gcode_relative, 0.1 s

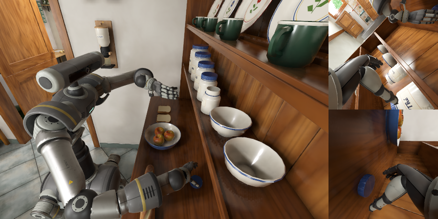R 760 -202 904, 72 7 -69, -10 99 0, 81, tips 12 -7 104, 20 88 105, 3 85 105, -10 86 102, -24 85 88. L 650 -4 1249, 100 -3 0, 3 100 0, 81, tips 12 11 103, 17 -88 104, 3 -89 105, -11 -90 102, -23 -88 85. Camera 613 -650 1559, -2 85 -53, 100 4 2

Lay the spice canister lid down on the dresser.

T1 G91 G1 X-8.1 Y-1.1 Z16.8
